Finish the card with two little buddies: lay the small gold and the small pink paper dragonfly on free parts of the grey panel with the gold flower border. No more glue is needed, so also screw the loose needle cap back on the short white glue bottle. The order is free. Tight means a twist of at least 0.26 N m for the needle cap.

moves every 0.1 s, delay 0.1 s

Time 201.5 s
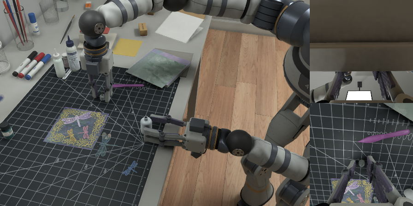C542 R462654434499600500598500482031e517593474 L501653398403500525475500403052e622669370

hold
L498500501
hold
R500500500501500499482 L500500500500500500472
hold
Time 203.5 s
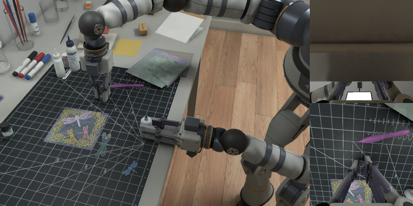C542 R462653435500600500599500483016e517593473 L498653399403500525475500403029e619667371

R503478497500485500500e500494498
R506479495501483500500
R511480491500482500500
R516486487500482500500
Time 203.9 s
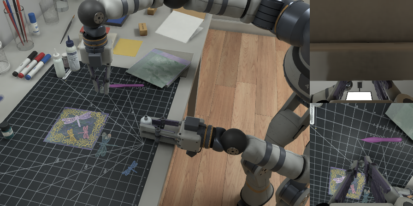C542 R464644432500600500600500509016e518590473 L498653399403500525475500403029e619667371

R519488484500482500500
R521490482500482499500
R522491482500482499500
R522492482500482500500
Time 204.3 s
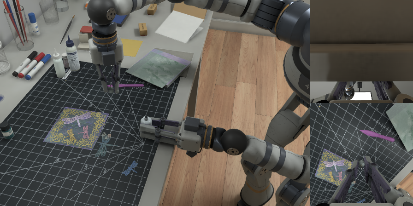C542 R473639425500600500594500534016e519586474 L498653399403500525475500403029e619667371

R522493481500482500500e501498499
R522494481500482499500
R523496481500482499500
R523496480500483500500
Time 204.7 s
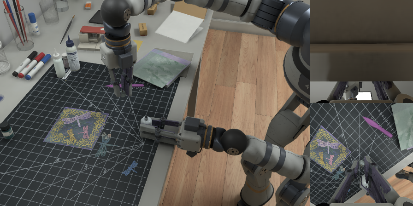C542 R482637417500600500582500558016e519585473 L498653399403500525475500403029e619667371

R523497480500483500500
R523498480500482499500
R524500480500482499500
R523500481500482500500e500501491
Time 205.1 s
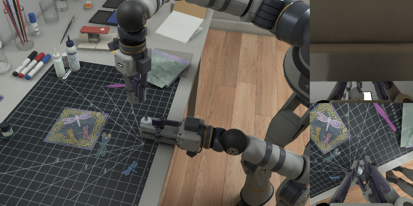C542 R492636409500600501564500577016e519583470 L498653399403500525475500403029e619667371

R523500480500482500500
R522501482500484499500
R516506486499489499500
R508509493499491500500
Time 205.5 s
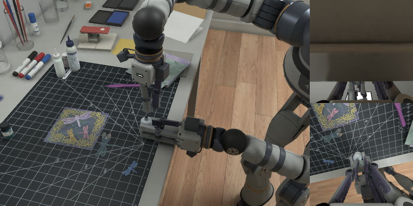C542 R500636402500600501547500588016e520583466 L498653399403500525475500403029e619667371

R503507498500478500500
R501502500500462500500
R500500500500453500500e498506500
R500500500500454500500
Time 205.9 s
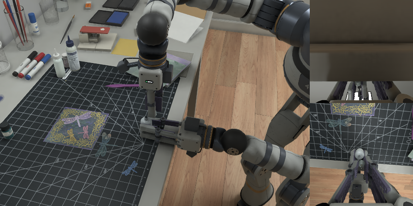C542 R501638401500600500501500600016e519585466 L498653399403500525475500403029e619667371

R499500500500470500500
R499500500
R500500500
hold
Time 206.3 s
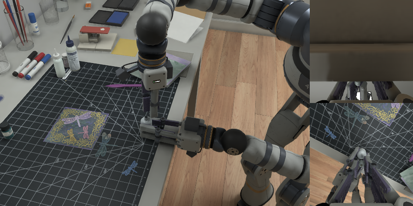C542 R501638401500600500474500597016e519585466 L498653399403500525475500403029e619667371

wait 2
R498500500
R496501499
R494502499
R494501499
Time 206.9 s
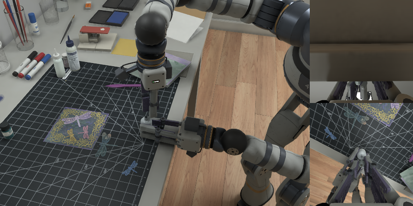C542 R500639400500600500475500597016e519586465 L498653399403500525475500403029e619667371

R495501499
R495501498
R495502498
R495502499
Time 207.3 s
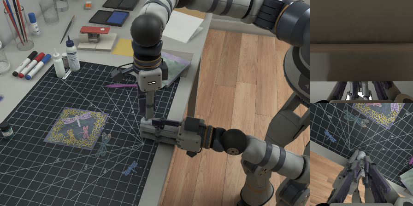C542 R498639400500600500475500597016e519586464 L498653399403500525475500403029e619667371

R497502500500500501500
R499503500
R500504500
R500504500
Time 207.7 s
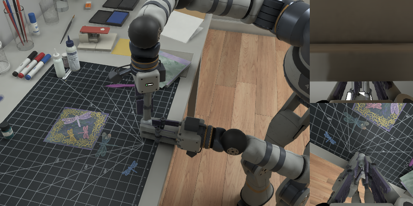C542 R497640400499600500474500597016e519587463 L498653399403500525475500403029e619667371

R500504500
R500504500
R500500500
hold
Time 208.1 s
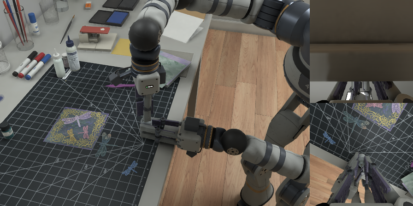C542 R497641400500600500475500597015e519587463 L498653399403500525475500403029e619667371

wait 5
R500500500500514499500
R500501500500535499500
R500501500500549500500
R500501500500554500500
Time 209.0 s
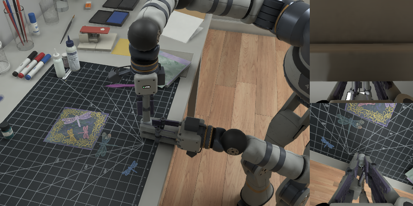C542 R497641400500600500506500600015e519585463 L498653399403500525475500403029e619667370

R500501500500556499500
R500501500500555499500
R500501500500556500500
R500501500500555500500
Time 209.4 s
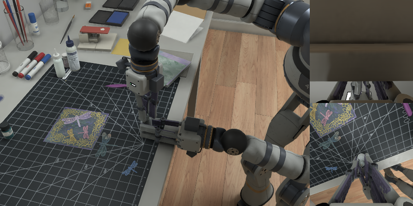C542 R497641400500600500570500572015e520583463 L498653399403500525475500403029e619667371

R500501500500554499500
R500501500500555499500
R500501499500556500500
R500501499500555500500
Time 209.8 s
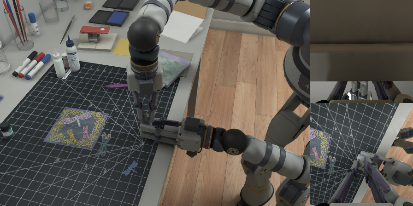C542 R497642400500600500600500501015e521579462 L498653399403500525475500403029e619667371

R500501499499556500500
R500501500499555499500
R500501500499555499500
R500500499500555500500
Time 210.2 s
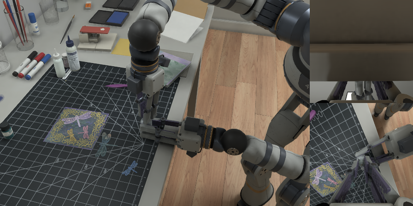C542 R497642400501600500563499422015e524574461 L498653399403500525475500403029e619667371

R500500499500556500500
R500501499500555500500
R500501500500554500500
R500501500499555500500
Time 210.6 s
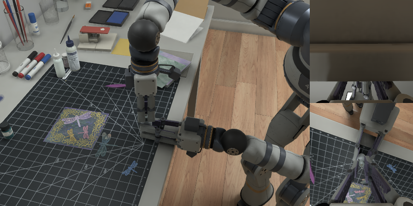C542 R497642400500600500487500401015e527570459 L498653399403500525475500403029e619667371

R500501500499555500500
R500501500500555499500
R500501499500555499500
R500501499500556500500
